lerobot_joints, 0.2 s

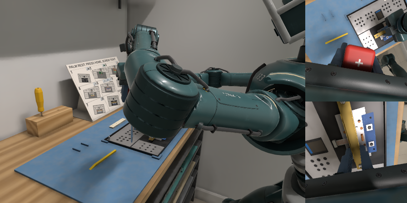R joints 81 4 -86 75 -100 91 -29, 475 43 35, 0 0 -100, -99 -17 0, 19. L joints 121 65 -99 116 101 -77 21, 454 237 242, 37 -22 -90, -51 -86 0, 42. Torso joints 314. Base. Camera 31 737 458, 53 -78 -33, -81 -58 5
{"right_j1.pos": 81.0, "right_j2.pos": 4.4, "right_j3.pos": -86.0, "right_j4.pos": 75.3, "right_j5.pos": -99.5, "right_j6.pos": 91.0, "right_j7.pos": -29.3, "right_grip.pos": 17, "left_j1.pos": 121.2, "left_j2.pos": 64.8, "left_j3.pos": -99.5, "left_j4.pos": 115.5, "left_j5.pos": 101.0, "left_j6.pos": -77.2, "left_j7.pos": 21.0, "left_grip.pos": 38, "t1.pos": 314.4, "forward.pos": 0.0, "left.pos": 0.0, "turn_left.pos": 0.0}

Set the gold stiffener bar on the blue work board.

{"right_j1.pos": 81.6, "right_j2.pos": 4.5, "right_j3.pos": -85.6, "right_j4.pos": 75.6, "right_j5.pos": -99.0, "right_j6.pos": 91.6, "right_j7.pos": -29.2, "right_grip.pos": 0, "left_j1.pos": 121.3, "left_j2.pos": 64.8, "left_j3.pos": -99.4, "left_j4.pos": 115.5, "left_j5.pos": 101.1, "left_j6.pos": -77.3, "left_j7.pos": 21.0, "left_grip.pos": 29, "t1.pos": 314.6, "forward.pos": 0.0, "left.pos": 0.0, "turn_left.pos": 0.0}
